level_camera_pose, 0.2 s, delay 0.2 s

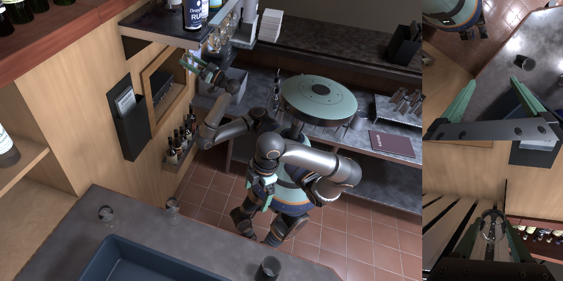R -82 590 1042, -87 -31 38, -40 0 -92, 52. L 167 719 466, 0 100 0, 43 0 -90, 80. Camera 1020, 3 72 70, 100 -4 0
R479647511413469538460500408052 L542680367500600500543500410080

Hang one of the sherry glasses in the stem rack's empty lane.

R460648517408469524474500403048
